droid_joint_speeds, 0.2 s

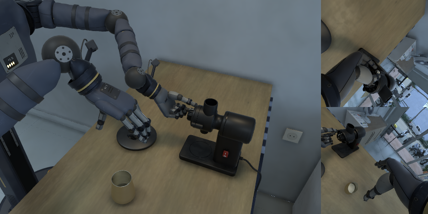R joints 77 53 -54 108 -119 92 -134, 568 -252 287, 0 0 -100, 100 0 0, 96, tips 15 -12 123, 21 106 124, 4 106 125, -13 107 122, -28 104 102. L joints 84 14 -103 79 29 -61 -113, 732 20 165, 97 -24 0, -7 -30 95, 9, tips 16 -29 125, 16 -62 125, 6 -43 68, -9 -40 60, -22 -40 55. Torso joints 730. Base. Camera 730 -697 717, -12 78 -61, 99 17 1

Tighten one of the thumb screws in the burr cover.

[0.00, 0.00, 0.00, 0.00, 0.00, 0.00, 0.00, 0.00, 0.000, 0.000, 0.000, 0.000, 0.000, 0.000, 0.000, 0.000, 0.000, 0.000, 0.000, 0.000, 0.000, 0.000, 0.000, -0.33, 0.47, 0.63, 0.16, 0.35, 0.99, 0.53, 0.92, 0.000, 0.000, 0.000, 0.000, 0.000, 0.000, 0.000, 0.002, 0.014, 0.000, 0.005, 0.002, -0.001, 0.000, 0.008, 0.000, 0.000, 0.000, 0.00]
